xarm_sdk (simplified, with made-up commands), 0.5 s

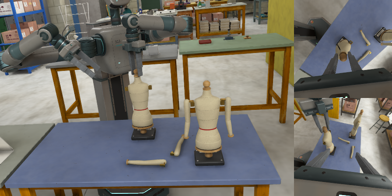R 452 -408 430, 43 51 -74, 77 -64 0, 108. L 462 -179 363, 0 0 -100, 100 7 0, 41. Base. Camera 1615 -989 759, -75 56 -36, 62 77 -10
right.set_servo_cartesian([452.2, -408.2, 429.7, -180.0, -42.1, 50.1])
right.set_gripper_position(716)
left.set_servo_cartesian([462.0, -179.3, 362.8, -180.0, -0.1, 93.9])
left.set_gripper_position(270)
base.move(0.0, 0.0, 0.0)

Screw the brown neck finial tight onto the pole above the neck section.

right.set_servo_cartesian([452.5, -408.2, 429.8, -180.0, -42.2, 50.2])
left.set_servo_cartesian([461.3, -179.9, 357.4, -179.8, 0.0, 153.9])
left.set_gripper_position(269)
base.move(0.2, 0.2, 0.0)
